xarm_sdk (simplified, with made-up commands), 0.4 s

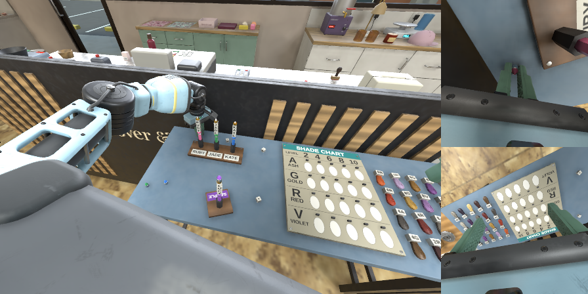R 399 -280 1180, 0 0 -100, 0 100 0, 110. L 634 337 867, 0 0 -100, -91 40 0, 12. Base. Head 22 47. Camera 147 30 1386, 63 26 -73, 38 -92 0
right.set_servo_cartesian([398.8, -280.1, 1179.7, -179.8, 0.2, 179.9])
right.set_gripper_position(850)
left.set_servo_cartesian([634.1, 336.6, 866.9, 179.8, 0.0, -113.9])
left.set_gripper_position(92)
base.move(0.0, 0.0, 0.0)
head.move(22.4, 47.2)

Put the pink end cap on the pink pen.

right.set_servo_cartesian([398.6, -280.1, 1179.8, -179.8, 0.3, 179.9])
left.set_servo_cartesian([628.7, 333.7, 951.9, 179.9, 0.0, -101.4])
left.set_gripper_position(69)
